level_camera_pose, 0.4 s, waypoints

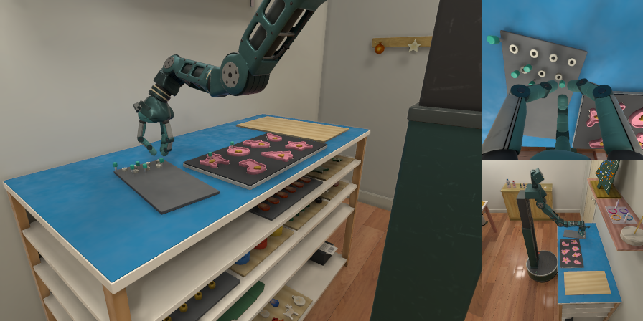R -246 272 839, 0 100 0, 92 0 39, 20, tips 0 -18 152, 16 9 152, -16 9 152. Base. Camera 1115, 0 34 94, 100 1 0
R438568460500600500592500539020t500500500i500500500m500500500 B500500500

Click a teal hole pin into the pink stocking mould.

R439574459500600500592500539019t500501500
